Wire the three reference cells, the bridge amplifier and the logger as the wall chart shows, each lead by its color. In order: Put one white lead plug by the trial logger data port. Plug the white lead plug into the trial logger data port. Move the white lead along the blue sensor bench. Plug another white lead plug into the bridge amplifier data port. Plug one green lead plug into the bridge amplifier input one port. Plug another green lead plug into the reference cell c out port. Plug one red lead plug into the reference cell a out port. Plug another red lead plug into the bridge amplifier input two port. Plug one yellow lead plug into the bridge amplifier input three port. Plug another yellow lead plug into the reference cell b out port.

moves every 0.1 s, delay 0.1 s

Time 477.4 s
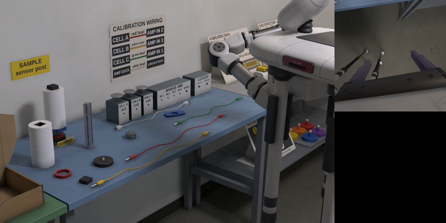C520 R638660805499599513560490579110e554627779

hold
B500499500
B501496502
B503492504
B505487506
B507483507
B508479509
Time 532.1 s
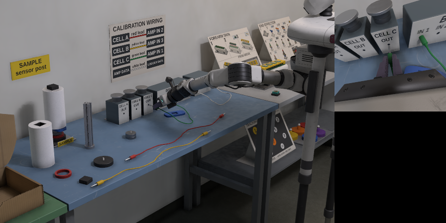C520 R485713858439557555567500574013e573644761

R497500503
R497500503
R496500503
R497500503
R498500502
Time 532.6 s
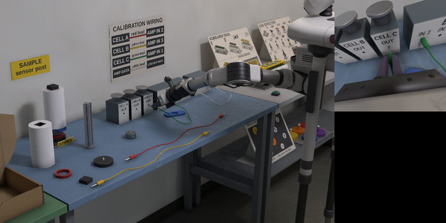C520 R483713860439557555567500574013e572643763

hold
hold
hold
R494500505
R489500510
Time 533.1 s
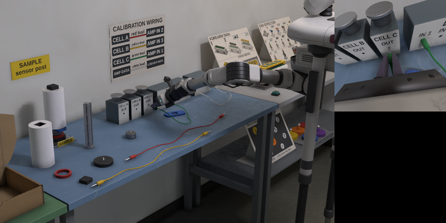C520 R483713860439557555567500574013e572644764

R486499513
R484500514
R486499512501500502500
hold
hold
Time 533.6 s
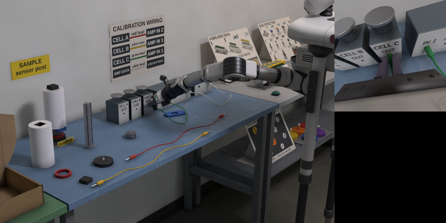C520 R478713865439557554567500575013e569641772

R498500501
R500500500
R500500499
hold
hold
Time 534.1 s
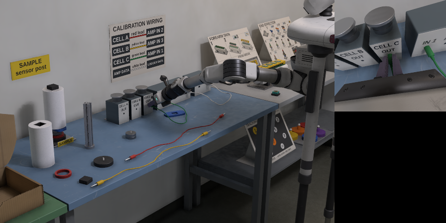C520 R478713865439557555567500574013e569643770

R500500500500500500512
hold
hold
hold
hold
hold
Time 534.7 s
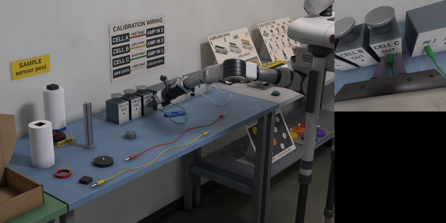C520 R478713864439557555567500575025e569643770

hold
hold
R505491496500501500500
R511482491501502501500
R517476486503505503500
R523476484505509505504
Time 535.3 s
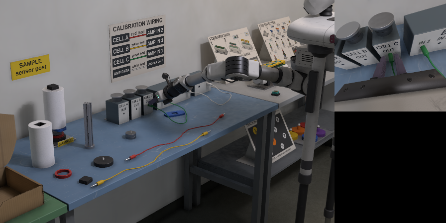C520 R482708862439555557568500573025e571639768

R534481485505513504500
R541487489504515502500
R528493494502511501500
R510498498
R501501501500501500500
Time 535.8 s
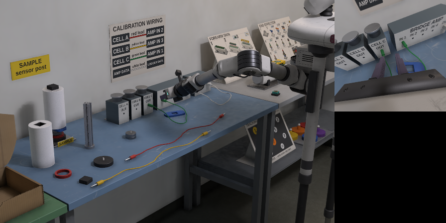C520 R497700856449548571581500558029e581630755

hold
hold
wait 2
R500499500
hold
hold
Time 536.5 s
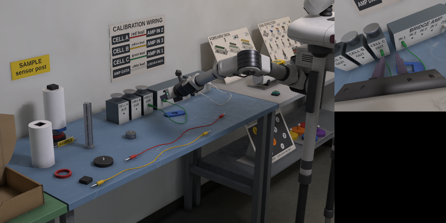C520 R497700856449548571581500558029e581630756

R500500501501500501500
Re500509494
Re500504497
Re500501499
Re500502499
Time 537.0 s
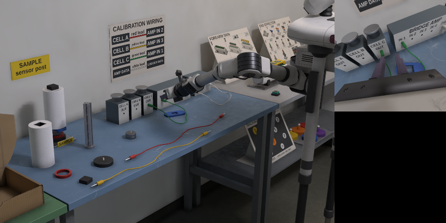C520 R497700856449547572581500558029e581632754

R500500500e501502499
Re500502499
Re500502499
Re500497502
Re500497502
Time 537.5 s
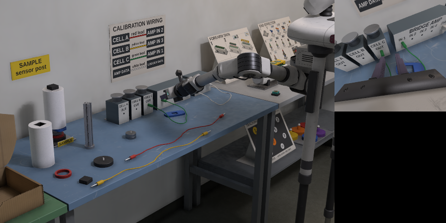C520 R497700856448547572581500558029e581632754

R500500501e500498501
R507500500500502499503e502495500
R529501499499508499500e510490493
R500500500500500500504
hold
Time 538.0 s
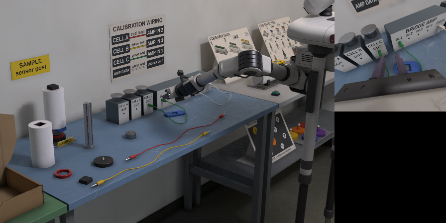C520 R502700856453548574584500554029e583630753

hold
hold
hold
hold
B500499503
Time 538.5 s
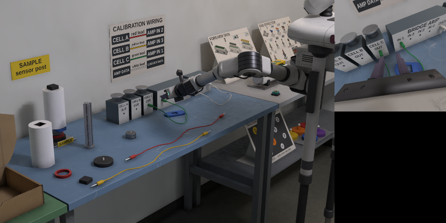C520 R498700857450547572582500557033e582631754

B499498512
B499496524
B498494536
B498492546
B497490556
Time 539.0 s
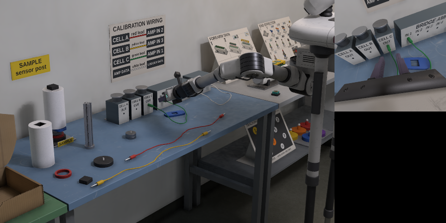C520 R494700845445548569578500562033e584631748

B497489564
B497488569
B497487573
B497487575
B497487575
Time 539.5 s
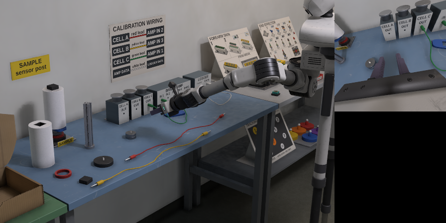C520 R485700798430548554561500579033e596631725

B497487573
B497488569
B497489562
B497490554
B498492546
